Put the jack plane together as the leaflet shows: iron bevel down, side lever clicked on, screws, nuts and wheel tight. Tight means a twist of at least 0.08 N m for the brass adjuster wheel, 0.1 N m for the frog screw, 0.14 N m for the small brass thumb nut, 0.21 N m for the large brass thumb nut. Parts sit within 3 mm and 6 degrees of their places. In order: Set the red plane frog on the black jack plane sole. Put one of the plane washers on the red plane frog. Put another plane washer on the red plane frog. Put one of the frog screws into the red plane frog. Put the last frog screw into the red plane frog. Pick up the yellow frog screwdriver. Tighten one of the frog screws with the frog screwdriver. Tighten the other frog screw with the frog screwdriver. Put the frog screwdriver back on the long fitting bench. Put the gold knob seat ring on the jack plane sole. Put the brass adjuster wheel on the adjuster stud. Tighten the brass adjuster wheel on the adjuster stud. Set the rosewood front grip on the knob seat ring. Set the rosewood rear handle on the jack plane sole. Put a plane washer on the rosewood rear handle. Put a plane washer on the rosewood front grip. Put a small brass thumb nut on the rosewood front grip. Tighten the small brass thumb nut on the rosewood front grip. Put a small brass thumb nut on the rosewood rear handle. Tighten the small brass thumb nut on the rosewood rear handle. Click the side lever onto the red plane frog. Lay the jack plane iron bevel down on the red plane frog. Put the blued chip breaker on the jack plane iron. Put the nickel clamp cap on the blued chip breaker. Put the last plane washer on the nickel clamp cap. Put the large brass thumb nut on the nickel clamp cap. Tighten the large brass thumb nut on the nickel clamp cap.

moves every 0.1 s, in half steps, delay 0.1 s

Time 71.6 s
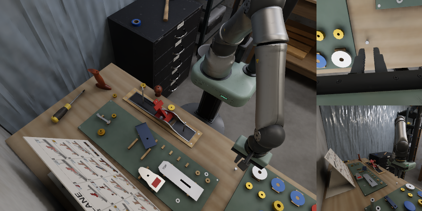C554 R583687320500600500422500563016e577573391

R500512502
hold
hold
hold
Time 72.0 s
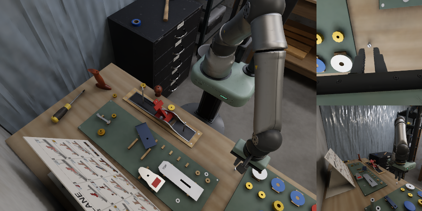C554 R584690319500600500422500563016e577575389

R500518500
R500536502500498502500
R500536502
R500526502500500500500
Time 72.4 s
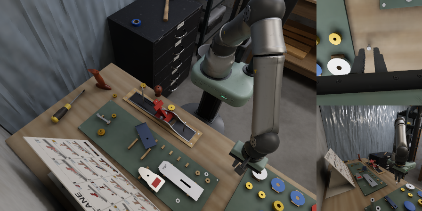C554 R584695319500600500422500562016e577576387

R500518500
R500514500
hold
hold
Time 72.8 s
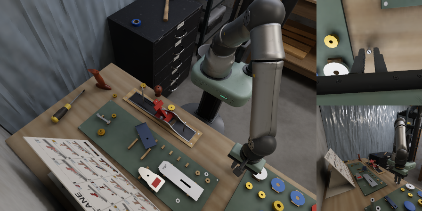C554 R584699320500600500422500562016e577578385

R500500500500500500497
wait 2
R500500500500500500496
hold
R500500500500500500497
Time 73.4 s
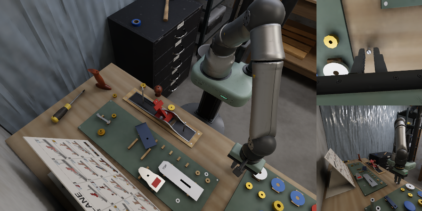C554 R584699320500600500422500562012e577578385

hold
hold
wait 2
R498470500500500500497
R492444507500500500506
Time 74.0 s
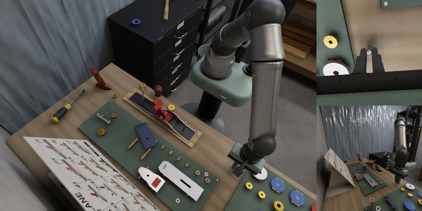C554 R584699320500600500422500562010e577578385

R471444529
R446458550502502500500
R431466563
R428474566502502500500
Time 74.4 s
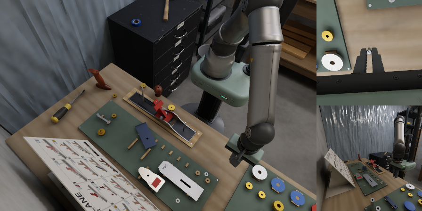C554 R577688325500600500422500563010e574571395

R428478566502502502500
R428478566502502502500
R428476566502504500500
R428476566502504500500
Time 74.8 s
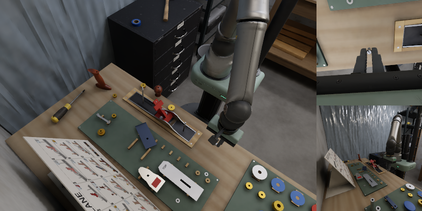C554 R561682340499600500423499564010e571564408

R428478566
R428478566502502502500
R426478566
R428476566502502502500
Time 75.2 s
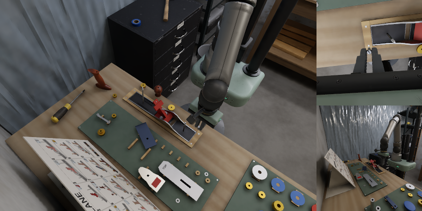C554 R545677355498600501425498566010e569560420

R428476566
R428478566502502500500
R428482566504504501500
R431490563
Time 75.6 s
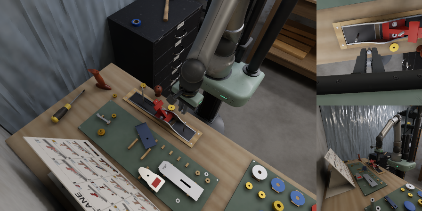C554 R529672371498600502425497567010e569557429

R444524549502502502500
R462558535
R480568516
R494560507
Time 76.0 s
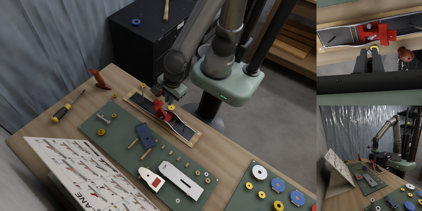C554 R517677382497600503427496568010e565558429

R500534500
R500510500
hold
hold
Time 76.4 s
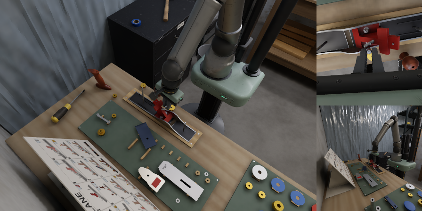C554 R516685383496600503427495568010e561560424

R500516498500502500500
R502532498502504500500
R500534500502504500500
R500526500
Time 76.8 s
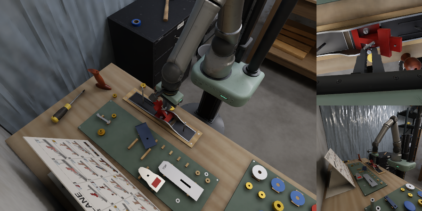C554 R516689383496600504428495569010e559561422

R500516500
R500510498
hold
hold
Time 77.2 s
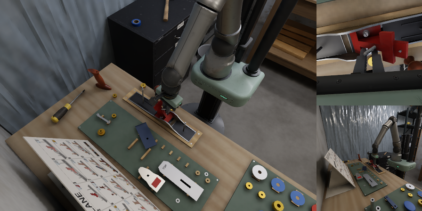C554 R516693382496600504428495570010e557562419

hold
hold
R500504500
R500506502
R500508500500498500500
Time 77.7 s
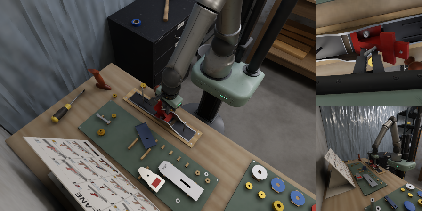C554 R516694382496600504428495570010e557562419

R500510500500494500500
R500510500
R500510500
hold
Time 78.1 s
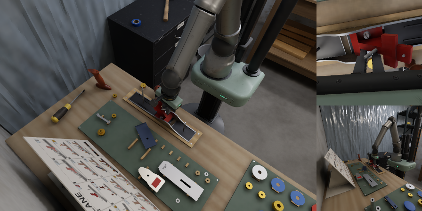C554 R516696382496600504427495568010e555563418

hold
hold
R500498500498500500515
R500498500498500500504
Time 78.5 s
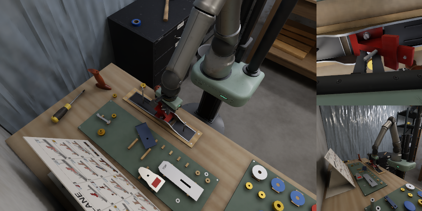C554 R516696382496600504427495568010e555564417

hold
hold
hold
hold
R500484500
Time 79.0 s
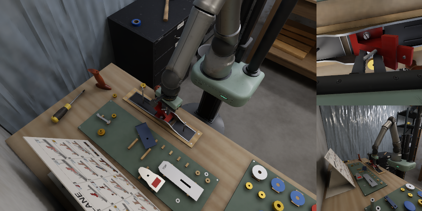C554 R516696382496600503427495568013e555563417

R502468498
R502458498
R500454498
R502446498
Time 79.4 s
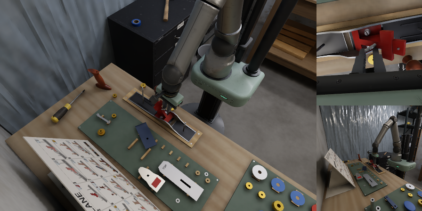C554 R516689382496600503427495568014e558561421

R497442497500498500532
R468448497498498502500
R434462500495496503500
R410482501493496505500
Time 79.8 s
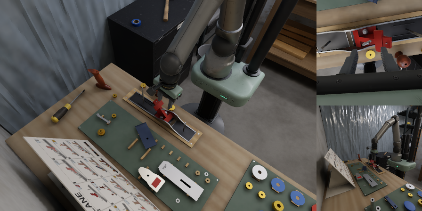C554 R512677382495600501426496567046e563558428

R400500501490496506500
R395508502490494506500
R393506504490494506500
R393506502490494506500
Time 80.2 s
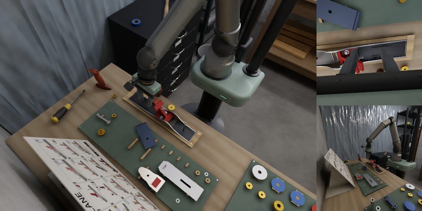C554 R489677382492599494423497564046e554561425

R395508502490494506500
R395508502490494506500
R395506502490494506500
R395506502490496506500
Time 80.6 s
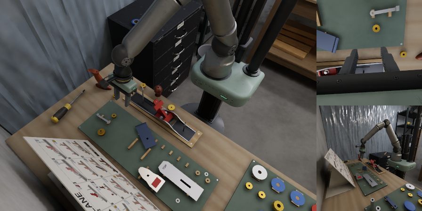C554 R465678383488598487420498560046e540567424

R395506502490496506500
R396506500490494506500
R396506500490494506500
R395506502488494508500
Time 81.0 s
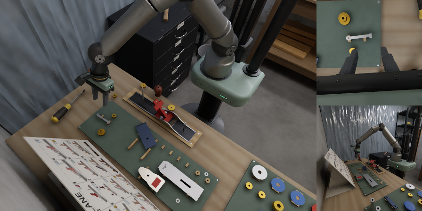C554 R442679383485597480418499557046e525576425

R395506502488494508500
R395506502490496506500
R396508500490496506500
R396508500490494506500
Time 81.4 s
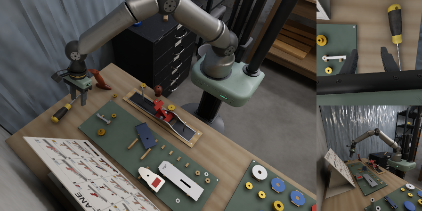C554 R418681384482594472416500554046e510590427

R398510498490494506500
R420528491493496505500
R446544484495498503500
R471540483
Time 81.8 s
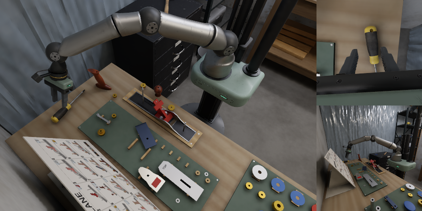C554 R399686383480592466413500550046e497612428

R488524489
R497508495
hold
hold
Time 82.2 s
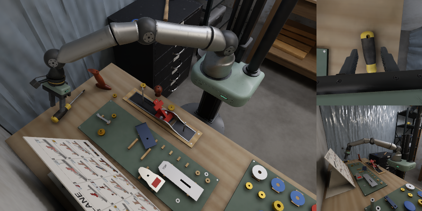C554 R396690381480592465413500550046e493621426

hold
R498522491500496500500
R493544484500494500500
R491548484500494500500
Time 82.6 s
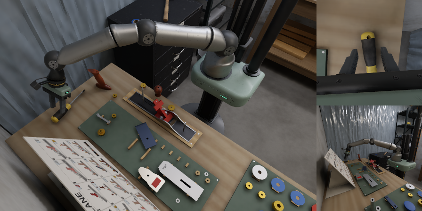C554 R396693380481591465413500548046e493623426

R495536487500494502500
R496528489
R495520493
R498510498
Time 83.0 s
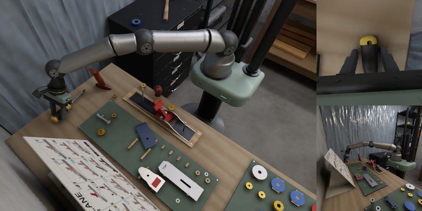C554 R394701377481591464411500546046e491632424

hold
hold
R500500500500500500497
hold
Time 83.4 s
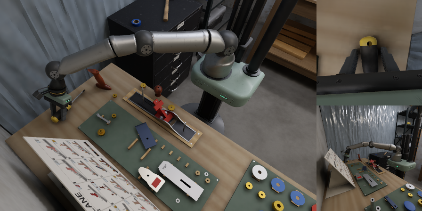C554 R394702377481591464411500546046e491633424

R500500500500500500497
hold
R500500500500500500497
hold
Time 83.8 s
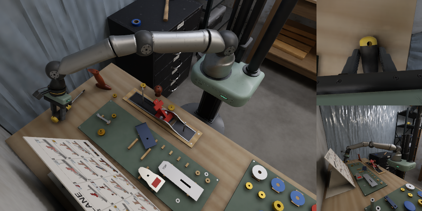C554 R394702377481591464411500546036e491633424

R500500500500500500497
hold
R500500500500500500497
hold
R500500500500500500497
R500500500500500500497
R500500500500500500497
R500500500500500500497
R500500500500500500497
R500496500
R500476500500500500497
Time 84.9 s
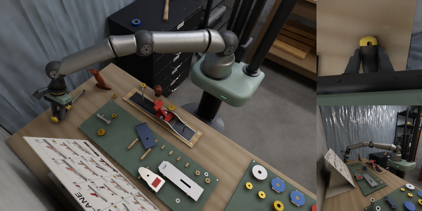C554 R394702377481591464411500546033e491633424

R500454500
R500436500
R502432498498500500500
R517444489493502503500
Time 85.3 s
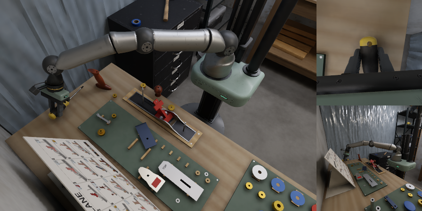C554 R394693377481591464411499546033e492630424

R532462482490506506500
R539468480488506508500
R544468477486506509500
R560464468481510512500
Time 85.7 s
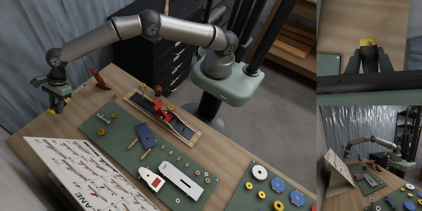C554 R400683373476588458413499549033e497611427

R577460457474512515500
R586458453472514516500
R585464459474514517500
R586478473476512515500
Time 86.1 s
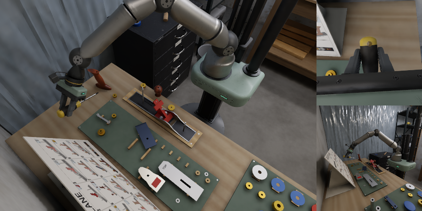C554 R415674364462575446418499557033e509590435

R579498494481508510500
R560518517489504506500
R540534533
R530540539
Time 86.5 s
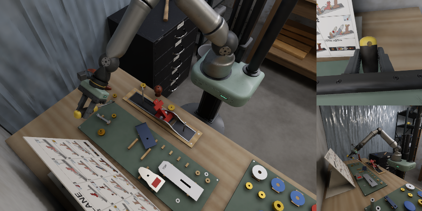C554 R432673363451563440422500563033e512585453

R527538535
R521528525
R514514519503498497500
R518490522513500488500
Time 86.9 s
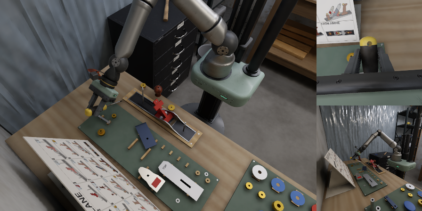C554 R438681370451563439422500562033e509590465

R523468525522500482500
R531458535527500479500
R530452541529500478497
R533456544530500476497
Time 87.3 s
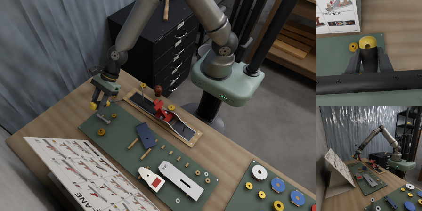C554 R443675376459575448421500562032e523575448

R535460546530502476500
R536468551532502476497
R542472552532500474500
R543480556534500475500
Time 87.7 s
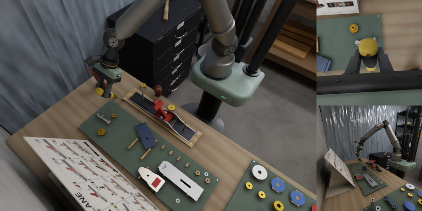C554 R450666385473590466422500562032e537566435

R542486554532500476497
R544490554532500476500
R540494552529500478497
R532500542524500483497
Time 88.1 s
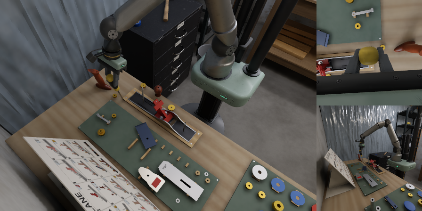C554 R460662397490599487422500562031e542564433

R520502529517500487500
R511504515510500492500
hold
R500504500
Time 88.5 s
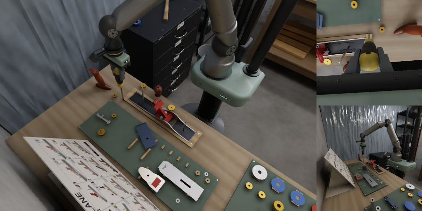C554 R465661403499600499422500563032e543564432

hold
R498504500502500500490
hold
hold
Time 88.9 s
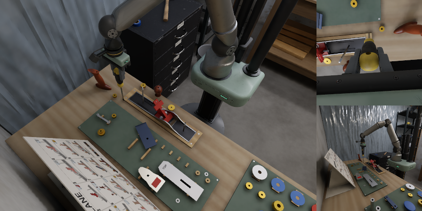C554 R465661403499600499422500563031e542564432

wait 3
R497486497
R495466495
R497438493500498500500
R499418496
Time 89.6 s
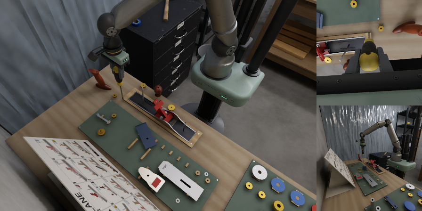C554 R464658403499600500422500563031e543564432

R500404498
R504402499
R520408492
R538420484500496500500
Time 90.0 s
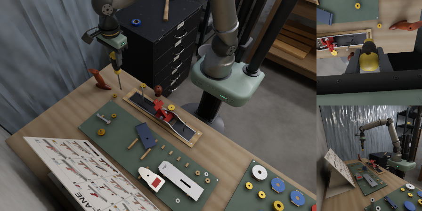C554 R465637403499600500422500562031e548562434

R543448483500470500500
R540478484500442498500
R543494483500430498500
R549500480500428500500
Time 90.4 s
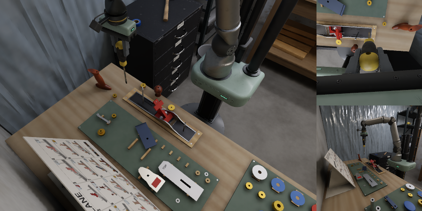C554 R473625399500600500410500543031e556559436

R556506477500430500500
R558512476500430500500
R562516477500428500500
R565516475500428500500
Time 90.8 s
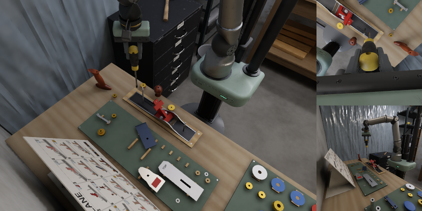C554 R485627394500600500401500489031e564557438

R565516473500430500500
R567518474500430500500
R567518475500428500500
R565518475500428500500
